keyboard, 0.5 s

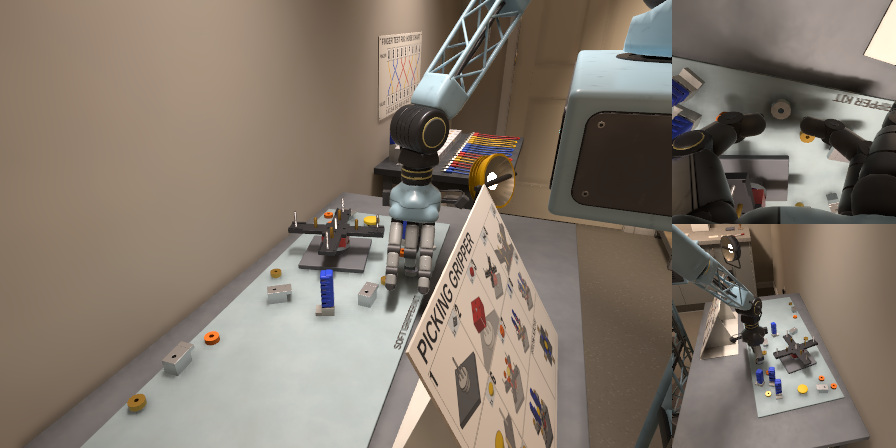R 145 453 771, -1 100 0, -24 -1 -97, 39, tips 0 -33 158, 30 125 156, 0 29 160, -30 124 157. Camera 505, -2 43 90, 100 4 0

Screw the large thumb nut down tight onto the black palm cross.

> f16 w3
